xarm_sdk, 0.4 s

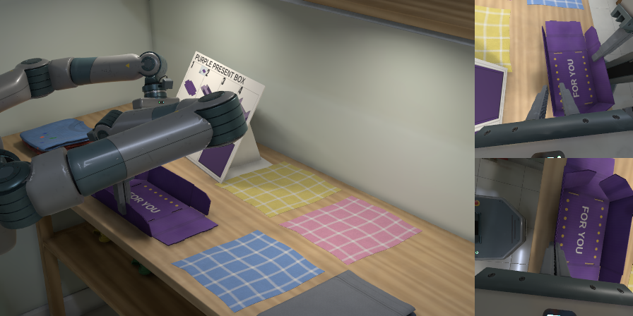R 448 -62 840, 18 22 -96, 98 -12 16, 2. L 641 11 893, -25 -36 -90, -97 12 22, 29. Base. Camera -564 -1524 1754, 64 65 -41, 71 -71 -3
right.set_servo_cartesian([448.3, -62.3, 840.0, 170.8, -13.6, 85.5])
right.set_gripper_position(12)
left.set_servo_cartesian([640.9, 11.3, 892.6, 166.0, -22.5, -91.5])
left.set_gripper_position(193)
base.move(0.0, 0.0, 0.0)

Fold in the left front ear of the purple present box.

right.set_servo_cartesian([448.5, -62.0, 839.3, 170.9, -13.7, 85.5])
right.set_gripper_position(9)
left.set_servo_cartesian([640.2, 8.0, 855.7, 163.3, -23.2, -90.3])
left.set_gripper_position(132)
